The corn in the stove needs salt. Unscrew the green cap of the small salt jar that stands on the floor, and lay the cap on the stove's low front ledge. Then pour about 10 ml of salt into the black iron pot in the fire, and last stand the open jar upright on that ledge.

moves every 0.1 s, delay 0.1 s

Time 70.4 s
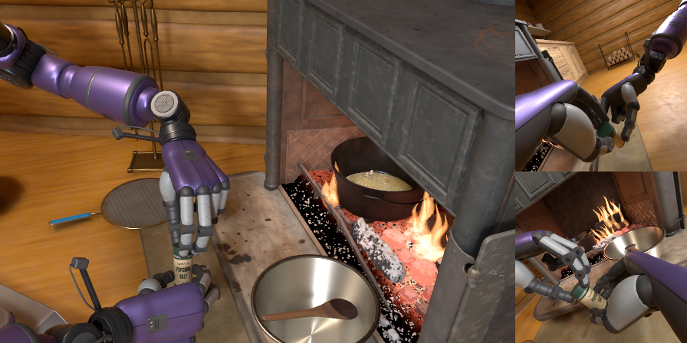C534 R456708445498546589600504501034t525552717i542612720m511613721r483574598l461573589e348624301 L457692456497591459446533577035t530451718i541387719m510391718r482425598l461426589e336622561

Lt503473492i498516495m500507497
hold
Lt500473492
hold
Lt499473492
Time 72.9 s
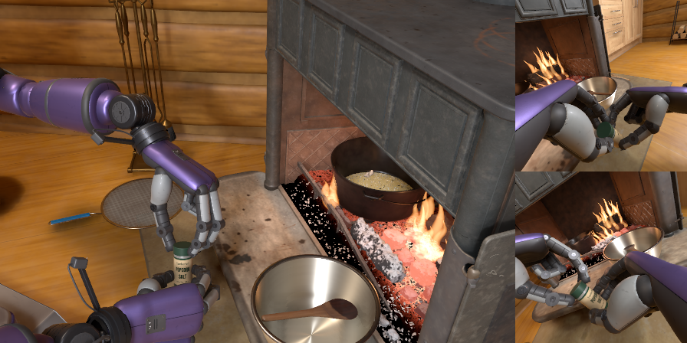C534 R456708445499546589600504499034t526551717i542611720m511611720r483574598l461573589e346626302 L457692456496591458403507523035t526450717i541388719m511390718r482425598l461426589e315632544

L500499498502474512500
L500500498503472513500
L500500497503470515500
L500499497503469516500
L500500497503468517500e536520441
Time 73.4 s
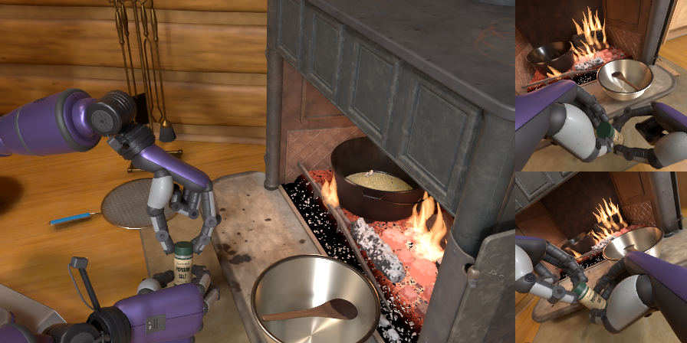C534 R456708445499546589600504499034t526551717i542611720m511611720r483574598l461573589e346626302 L457692456498590457408482466035t526450717i541388719m511389718r482425598l461426589e308647505

L500499496503470516500e544515465
L501499497502476514500e548511487
L501500498501483511500e544508501
L501500498501493507500
hold
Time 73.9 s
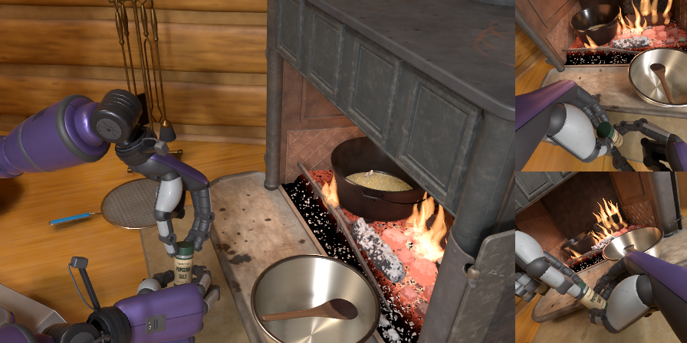C534 R456708445499546589600504499034t527551717i542611720m511611720r483574598l461573589e346626302 L457692456500591459441466427035t525450717i541388719m511389718r482425598l461426589e322654487

hold
hold
L499500499499501501500
hold
Lt503476493i498513496m500509497
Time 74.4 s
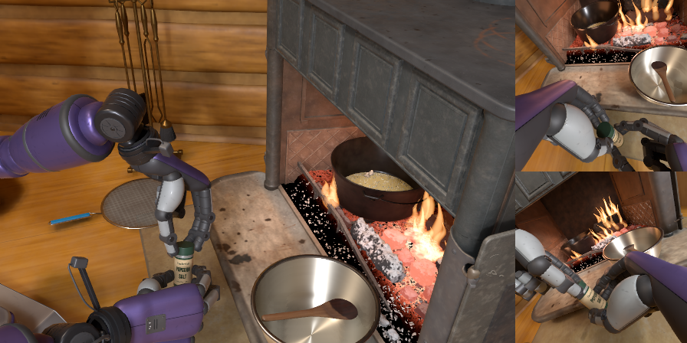C534 R456708445499546589600504499034t527551717i542611720m511611720r483574598l461573589e346626302 L457691456497591459441466427035t525450717i541388719m511389718r482425598l461426589e325654488

Lt501489498i499506499m500504499l500501500
Lt500501500i500499500m500499500l500500501
Lt500502500i500498500m500498500l501500500
Lt500502500i500497500m500497500l501500500
Lt500503500i500496500m500496500
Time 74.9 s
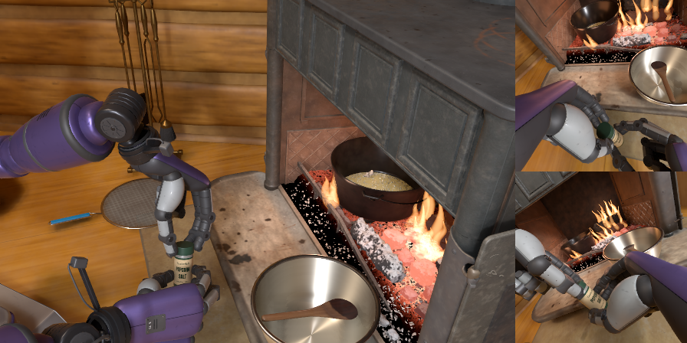C534 R456708445499546589600504499034t527551717i542611720m511611720r483574598l461573589e346626302 L457691456497591459441465427040t525453717i541386719m511387718r482425598l461426589e325654488

Lt501508500i500492500m500490500r500501503l500501503
Lt501506500m500489501r501504511l502504509
Li500495500m500493501r501501508l501502506
Lm500499500r501501504l501502508
Lm500501500r500500504l501502507
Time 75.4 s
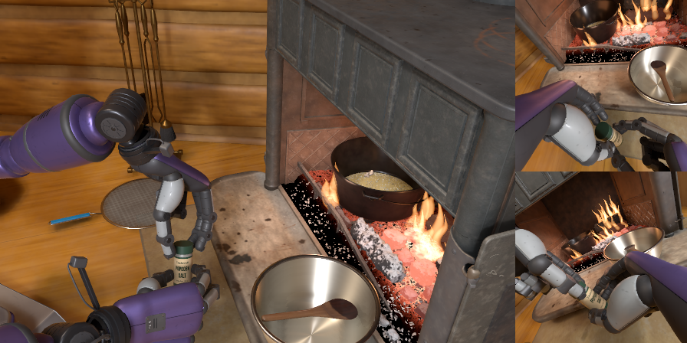C534 R456708445499546589600503499034t526551717i542611720m511611720r483574598l461573589e345626302 L457692456497591459440465428057t526459717i541377719m511375719r483427607l462429597e325654488

L500499500500506497500r499499505l502502505e503497527
L500499500499515493500r499500504l501500503e498490556
L500500502498526488500r499500503l501500502
L499499502497535484500r500501503
L499498502497537482500e482467580
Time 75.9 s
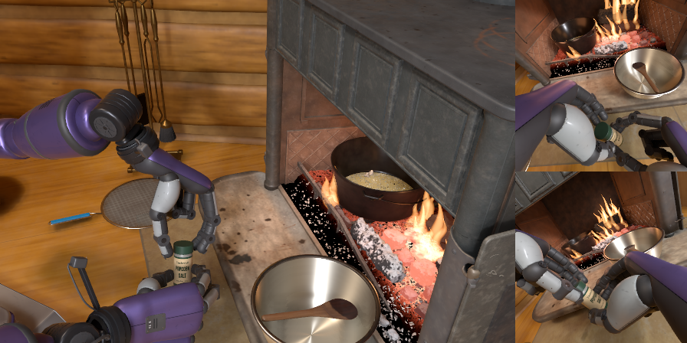C534 R456708445499546589600503499034t526551717i542611720m511611720r483574598l461573589e345626302 L457692455495591460418473450057t526460717i541376719m511376719r482428613l463432604e322650507

L499497502496532483500r500501502
L498498502496528484500r500501502
L498498502496526485500r500501501e501469550
L499498502496524487500e501481529
L500498502496522488500e502489515
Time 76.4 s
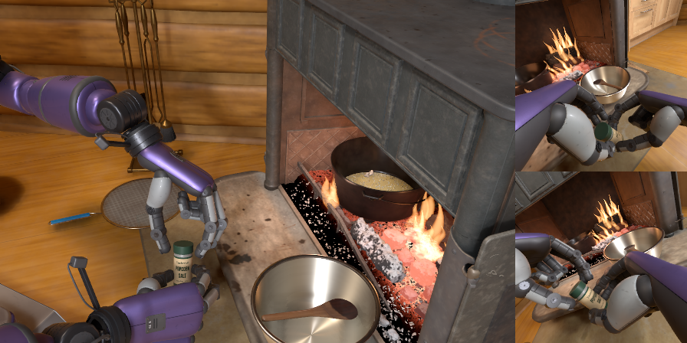C534 R456708445499546589600503499034t526551717i542611720m511611720r483574598l461573589e346626302 L457692455495592460400498509057t526460717i541376719m511376719r483429615l463432605e319631547

L500499502497522488500e508491514
L500499502498522488500e520483525
L500499502498521489500
L500498502497520490500
L500499502497520490500e539475528
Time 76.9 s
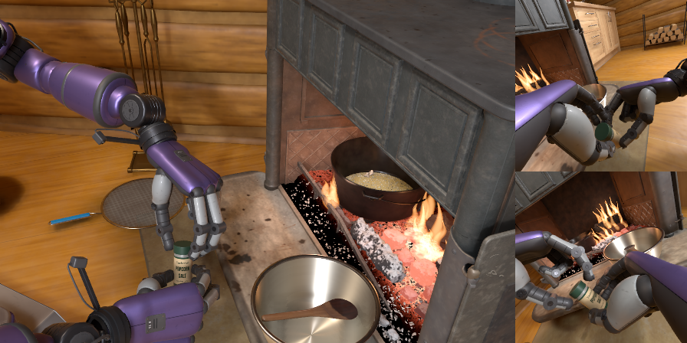C534 R456708445499546589600503499034t526551717i542611720m511611720r483574598l461573589e345626302 L457692455496591460417519552057t526460717i541376719m511376719r483429615l463432605e327618563

L500500502498520490500
L501499502498520491500e530499503
L501499501499521492500e524513490
L500499501499522491500e521524479
L500498500498527489500
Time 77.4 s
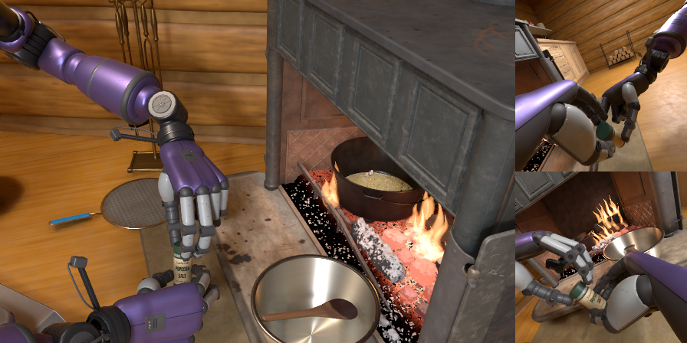C534 R456708445499546589600503499034t526551717i542611720m511611720r483574598l461573589e345626302 L457692456497591459449534579057t526460717i541376719m511376719r483429615l463432605e341612571

L500499500499531487500
L501499500499531487500
L501498500500529489500
L501498500500521493500t500496500i500504500m500505500
L500497501501509498500
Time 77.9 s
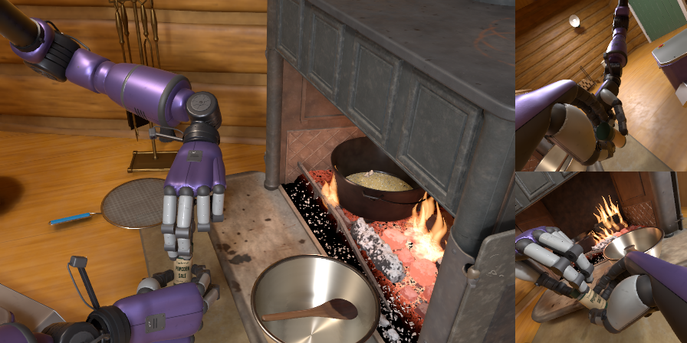C534 R456708445499546589600503499034t526551717i542611720m511611720r483574598l461573589e345626302 L457692456498591458508542590057t526460717i541377719m511376719r483429615l463432605e359618564

Lt500496500i500504500m500504500
Li500501500m500501500l500500499
L500499501500500500500t501493499i500503500m500503499r500500496l500499496
Lt501487497i500506499m500506498r500500495l501499495
Lt502483496i499508498m500508497r500500495l502499496
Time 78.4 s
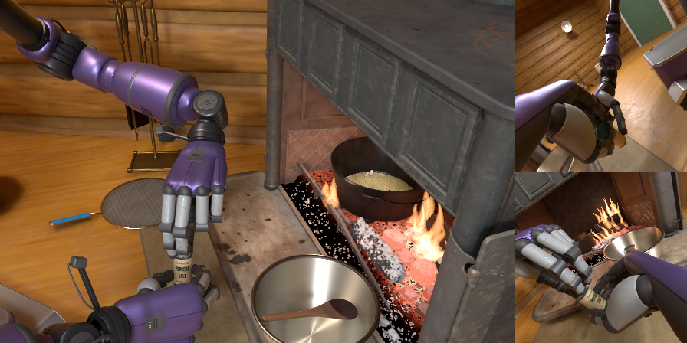C534 R456708445499546589600503499034t526551717i542611720m511611720r483574598l461573589e345626302 L457691456497591459512541590044t526452717i541382719m511383718r483429613l462431602e363617564

Lt502479494i499510497m500509497r500499495l501499496
Lt502479494i499510497m500509497r500499495l501499496
Lt502478494i499511497m499510497r500499495l501499496
Lt502478494r500499495l500499496
Lt502477494r500499495l500499496
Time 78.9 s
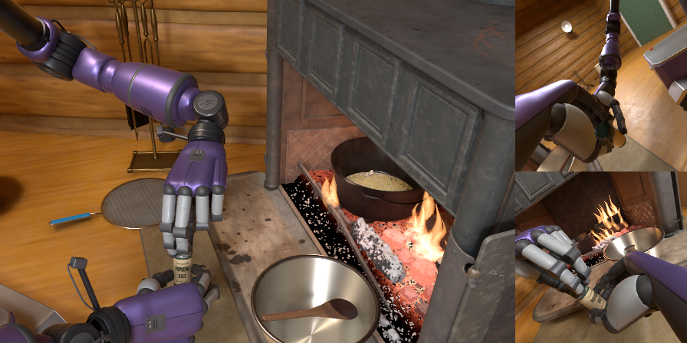C534 R456708445499546589600503499034t526551717i542611720m511611720r483574598l461573589e345626302 L457691456497591459512541590036t527448716i541385718m511387717r483429605l463429595e363617564

Lr499499495l500499496
Lr499499496l500499496
Lr499498497l500499497
L499498500500495502500
L499498500500488506500r500497499
